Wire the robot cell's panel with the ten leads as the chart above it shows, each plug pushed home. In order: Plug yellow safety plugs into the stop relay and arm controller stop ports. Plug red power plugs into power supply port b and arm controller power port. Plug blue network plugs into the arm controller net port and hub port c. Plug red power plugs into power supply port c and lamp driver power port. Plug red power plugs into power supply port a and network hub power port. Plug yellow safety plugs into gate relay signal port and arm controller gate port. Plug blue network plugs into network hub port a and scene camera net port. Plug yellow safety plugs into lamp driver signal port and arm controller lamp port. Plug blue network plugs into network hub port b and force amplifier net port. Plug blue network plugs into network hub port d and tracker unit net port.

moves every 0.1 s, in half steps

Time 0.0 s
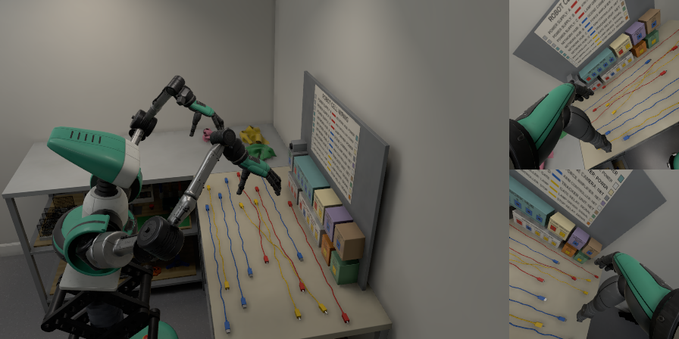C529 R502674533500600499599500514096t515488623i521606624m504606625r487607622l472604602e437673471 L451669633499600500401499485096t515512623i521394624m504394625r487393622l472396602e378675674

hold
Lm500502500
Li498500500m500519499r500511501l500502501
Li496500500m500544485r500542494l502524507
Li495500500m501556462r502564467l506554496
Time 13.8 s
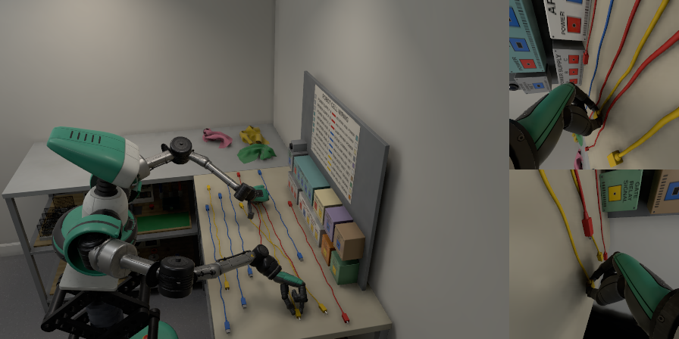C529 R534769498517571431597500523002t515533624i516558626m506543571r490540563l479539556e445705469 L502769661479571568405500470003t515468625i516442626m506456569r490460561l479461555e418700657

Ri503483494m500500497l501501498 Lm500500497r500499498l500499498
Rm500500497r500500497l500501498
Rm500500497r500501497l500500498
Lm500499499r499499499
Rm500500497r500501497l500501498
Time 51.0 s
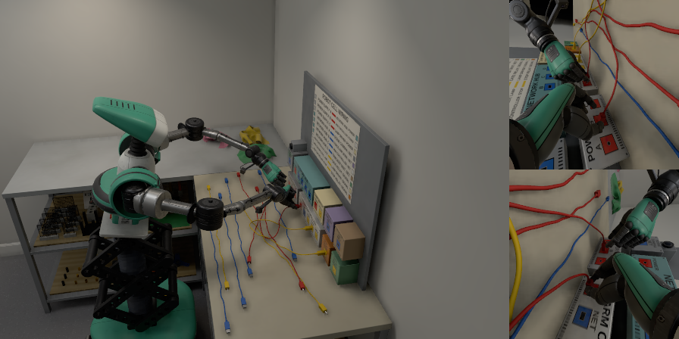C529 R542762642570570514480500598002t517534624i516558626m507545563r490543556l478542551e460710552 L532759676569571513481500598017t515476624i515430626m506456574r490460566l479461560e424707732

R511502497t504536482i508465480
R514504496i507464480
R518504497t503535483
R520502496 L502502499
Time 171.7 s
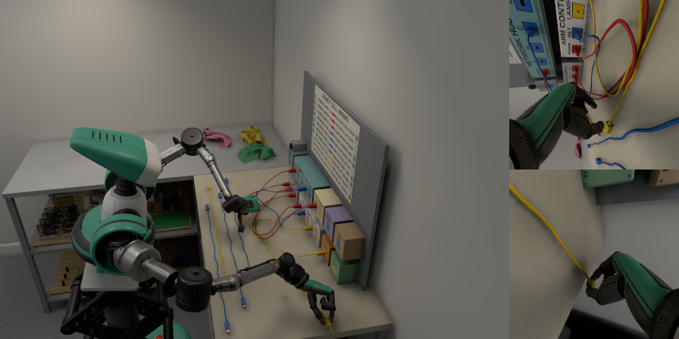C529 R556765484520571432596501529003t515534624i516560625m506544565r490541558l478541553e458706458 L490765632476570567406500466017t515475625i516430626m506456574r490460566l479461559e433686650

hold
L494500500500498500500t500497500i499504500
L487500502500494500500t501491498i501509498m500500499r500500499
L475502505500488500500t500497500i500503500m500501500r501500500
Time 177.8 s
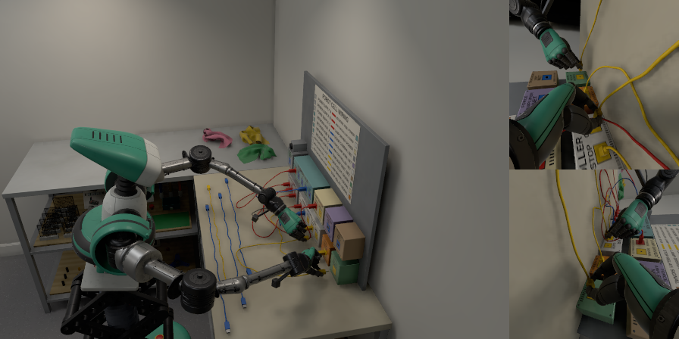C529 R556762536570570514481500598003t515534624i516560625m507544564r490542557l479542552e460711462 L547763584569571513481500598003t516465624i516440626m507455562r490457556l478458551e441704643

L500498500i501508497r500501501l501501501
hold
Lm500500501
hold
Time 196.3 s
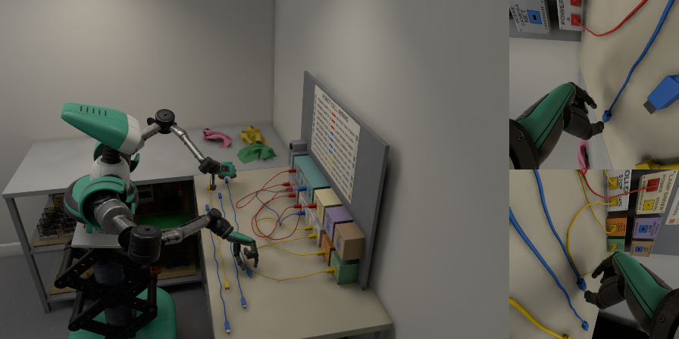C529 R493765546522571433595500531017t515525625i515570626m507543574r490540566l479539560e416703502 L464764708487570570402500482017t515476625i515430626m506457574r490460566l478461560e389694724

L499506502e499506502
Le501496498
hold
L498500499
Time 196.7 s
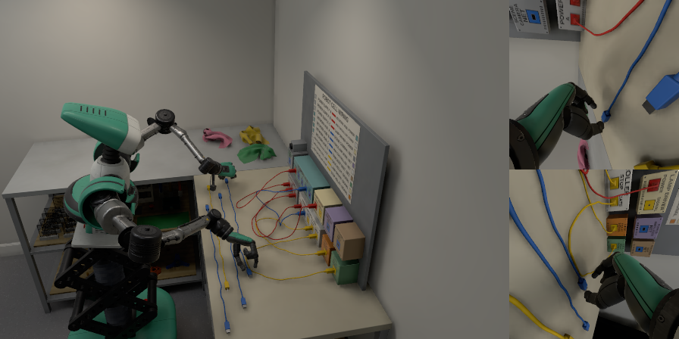C529 R493765546522571433595500531017t515525625i515570626m507543574r490540566l479539560e416703502 L463765708487570570402500482017t515476625i515430626m506457574r490460566l478461560e389694724

R500502500t500503500i500496500
R500506500500502500500t501509498i501491498l500500499 L497506503
R500510500498504499500t500503500i500496500l501500500 L494510505498498499500
R496514499498504499500 L494510505
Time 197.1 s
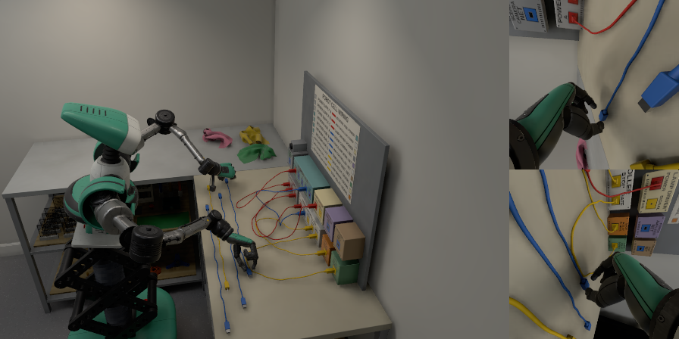C529 R493767546521570432596500529010t515529624i515565626m507544574r490540566l479539559e417703503 L463766709487571569402500481017t515476625i515430626m506457574r490460566l478461560e389695725

R492516498 L497506503
R487514496500502500500i500501500 L497506501
R485510495 L498506499
R489508496 L498512499
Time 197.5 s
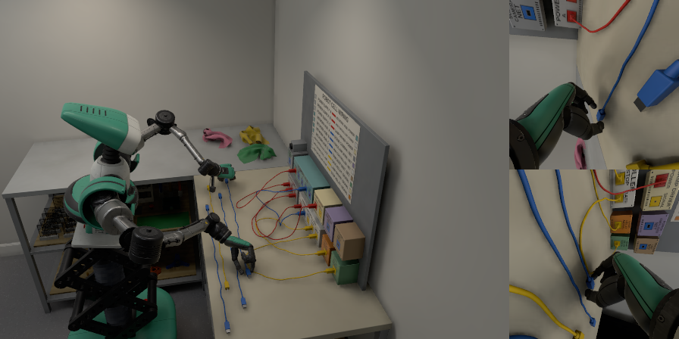C529 R491769545520570432596500528012t515528625i515566626m507544574r490540566l479539559e416704502 L462768709487571569402500481017t515476625i515430626m506457574r490460566l478461560e389695725

R496508499 L500516500
R500506500 L500516500
R500506500 L500508500
L500506500t501500500
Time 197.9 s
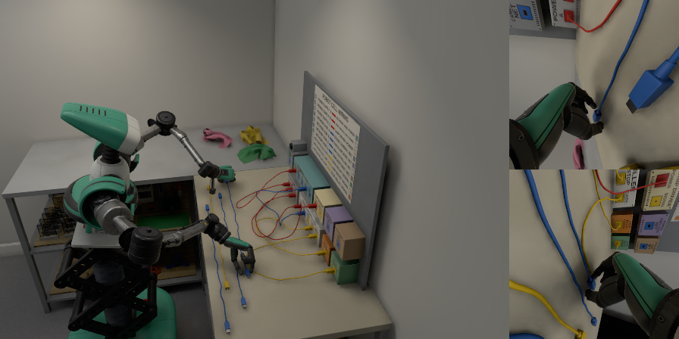C529 R490770545520570432596500528012t514528625i515566625m507544574r490540566l479539559e416704502 L462770709487571569402501481017t514476624i515431625m506457574r490460566l478461560e390696725

hold
Rt502500500 Lt502500500
hold
Rt502504500i501497500 Lt502497500i500503500
R504504499501506503500t502506500i501495500 L499502502t501495500i500505500
R506502500501510503500t501506500i501494500 L499500502i500506500
R504502499500510500500t501506500i501494500 Lt502495500i501506500
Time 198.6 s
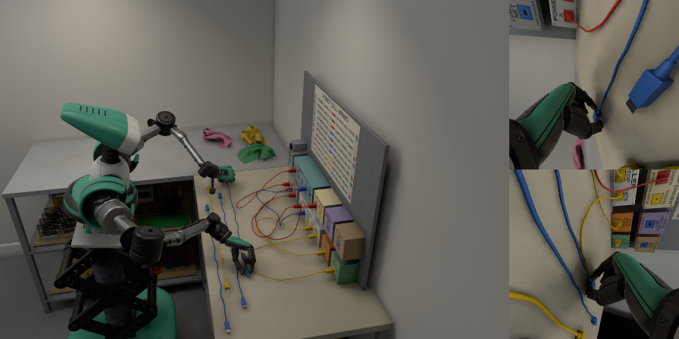C529 R491770546518571431597500525006t515532625i515563626m507544574r490540566l479539559e417704504 L462770709487571569402500481012t514473624i515434626m506457574r490460566l478461560e389696725

R501502498500504500500t501505500i501494500 Lt501495500i501507500
Rt501501500i501493500 Li501507500
Rt501505498i501493498 Lt501496500i501508499
Rt501510496i502488495m500500497r500501498l500500498 Lt500496500i501508499
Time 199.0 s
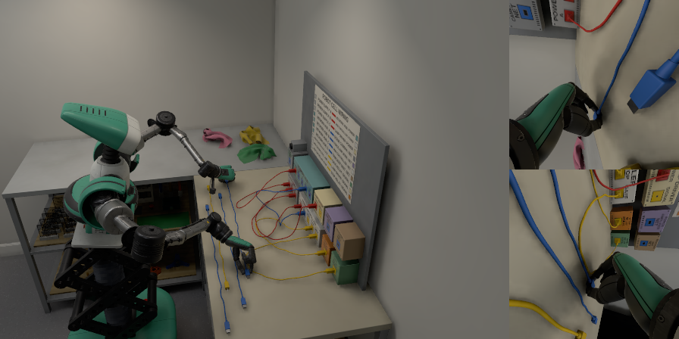C529 R491769546517571431597499523003t515534625i515560627m507544574r490540566l479539559e418704504 L462770709487571569402501481005t515468624i515439626m506457574r490460566l478461560e389696725

Rt502516494i503485493r500500497 L500502500499500502500t500495500
Ri502486495m500500497l500500497 Lt501495499i501507498r500500499
Rt501515495m500500497r500500497 L497502501t501490497i502512496m500500497r500500497l501499498
Ri502485495m500500497r500500497l501501498 Lt502485494i503517493
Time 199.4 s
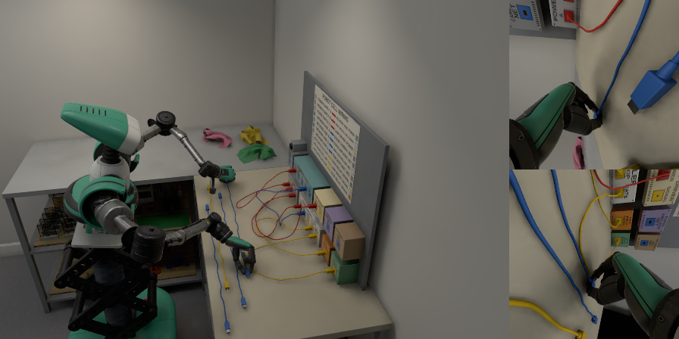C529 R491770545517571431597500523002t515535624i516560626m507544571r490540563l479539557e418704504 L463770709487571569402500482003t515467625i516441626m506456574r490460565l479461559e389696725

R500498500t502515495i503484494m500500497l501501498 L498500499500502500500t502485494m500500497r500500497l501499497
R499490502500496500500m500500497r500500497l501501498 L499494497500504500500t502483494i503518493m500500497r500500497l501500497
R498466508500488500500t501513496i502486495m500500497l500500498e487486489 L499476497500512500500i503517494m500500497r500500497
R496442513500480500500t501509498i501491498m500500497r500501497l500500498e475480480 L499458496500520500500t501488497i502512496m500500497r500500497l500500498
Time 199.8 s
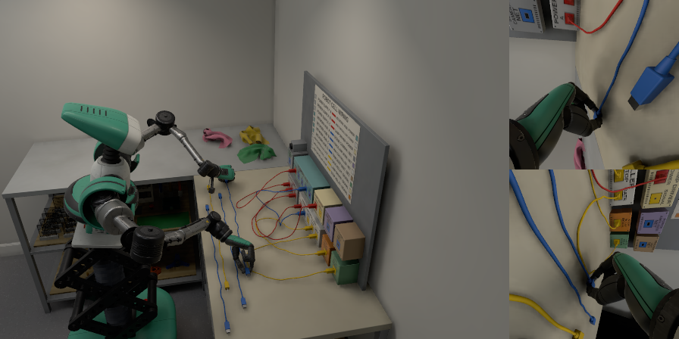C529 R491767546519571432596500527002t515535624i516559625m507544567r490540560l479540554e416703503 L463768709490571570401500485002t515467624i516443626m506456570r490460561l479460556e388696726

R493424521500474500500t501507498i501493498m500500497l500500498 L499444491500528500500t501492498i501508498m500500497r500500497l500500498
R492418527500468500500m500501498l500501498 L497438489500534500500t501491498m500500497l500500498
R494420534500464500500r500501499 L499438489500536500500m500500497r500499498l500499498e445498529
R494428538500462500500t501509497i501492497r500502499 L499444489500536500500i501510497m500500497
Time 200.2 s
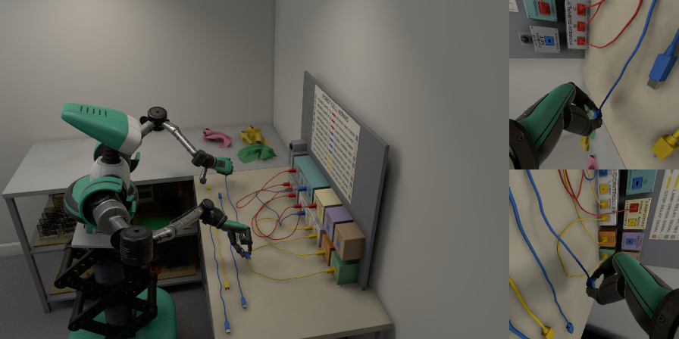C529 R490751552534571438588500547003t515534624i516560626m507545564r490541557l478541552e410701498 L463756707506571570400500508003t515467624i516442626m506456566r490460558l479460553e378693731

R495434542500462500500t501510497i501490497 L501446490500538500500m500499498l500499499
R494438546500464500500t501512496i502489496m500500499 L502446488500538500500r500498499l500499499
R495444551500464500500t501513496i502487496r499501499 L503448484500538500500t502488497i502511496m500499499
R493448555500462500500t502514496i503485495 L503450482500538500500t502487496i502513495m500500499l500499499
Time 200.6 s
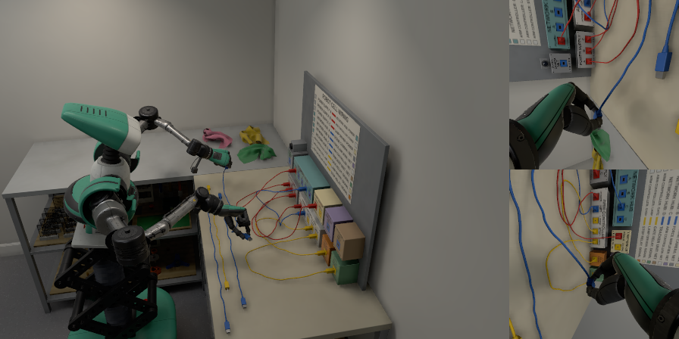C529 R490738562549570448572500569002t515535624i516560625m507545563r490543557l478541551e407699496 L464745704525571566406500535004t515467625i516442626m506455564r490458557l478459552e367693736

R496452560500462500500t502516495i503484494l500501499e501482504 L504452480500538500500t502485496i503514495r499499499
R497456564502462501500e506480508 L507452479500538500500t502484495i503516495m500500499
R496462566502464501500i502484494e511480512 L507452477498538499500t502482494i503517494
R495470568500464500500e515482513 L508458475498538499500
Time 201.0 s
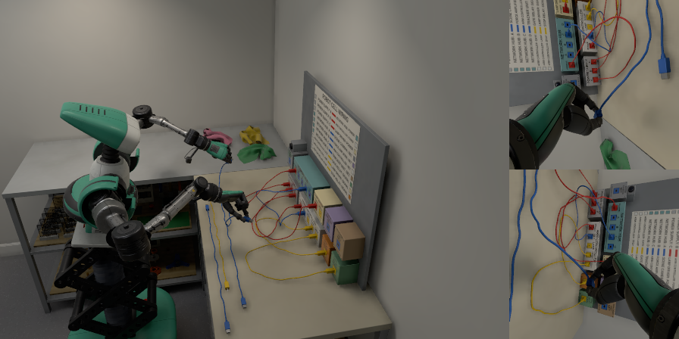C529 R489729576561571464551500586002t515535624i517560626m507545563r489543556l478542551e408695498 L466735699542571557419500559003t515467625i517442626m506455563r490457556l478458551e360693737

R499472569500462500500 L513458473500538500500
R499474571500462500500 L515460471500538500500t502483494i502518493
R499478571502462501500 L515464467500538500500
R499482571502462501500 L515468465500538500500
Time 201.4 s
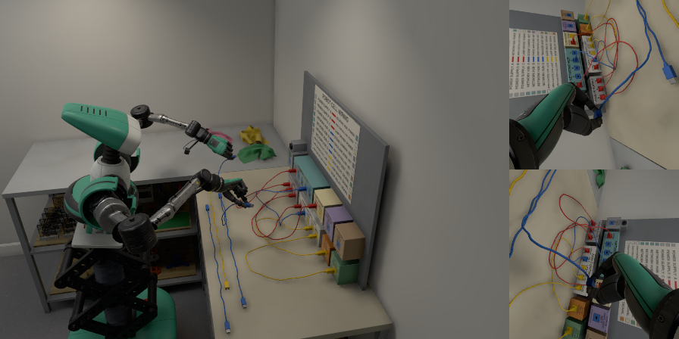C529 R489724591568571481526501597002t515535624i517559625m507545563r489543556l478542551e413691502 L469727692555571543439500579003t515466624i516442626m506455563r490457556l478458551e359692737

R501486571502462501500 L520472462500538500500
R502490574500464500500 L523478461500538500500e521484492
R504492575501464498500 L525484462500538500500e526482489
R505496577503464499500 L527488460498538499500
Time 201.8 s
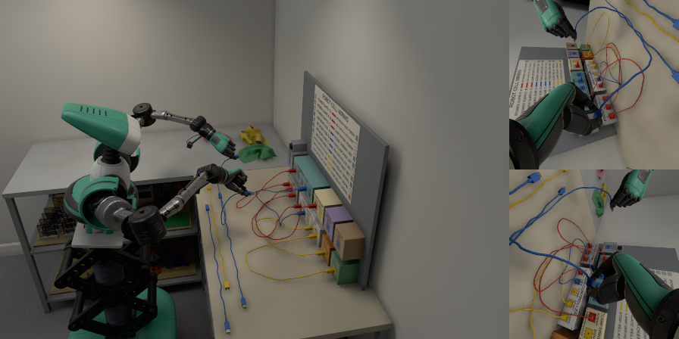C529 R489721607571571499500501600002t515535624i517559625m507545563r489543556l478542551e419689508 L474722683565571527462500593003t515466624i516442626m506455563r490457556l478458551e363689736

R511502579502470501500 L533496460498532499500
R514508582500476500500e541490555 L538504459500524500500
R518512577500484500500 L539510464500514500500
R518512564 L534512473500508500500
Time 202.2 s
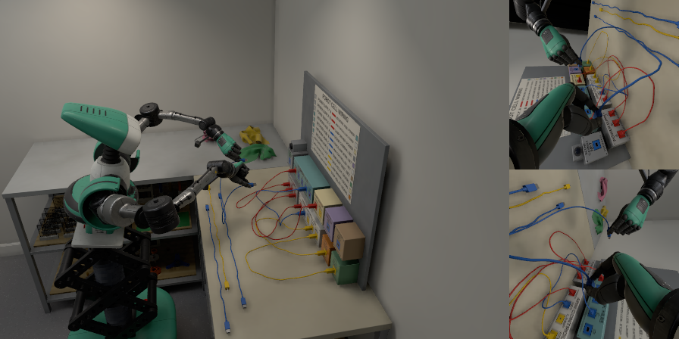C529 R492723624569571512482501598002t515535624i517559625m507545563r489543556l478542551e428687520 L482722675569571515479500598003t515466624i516442626m506455563r490457556l478458551e373688732

R510508541 L522508484t502486495i503515494
R502504520 L509504490t502491497i502510496l500500499
R500500506t503514496i501487496 Lt501492498i501508497
Rt503509497i501492497 Lm500500501l501501500
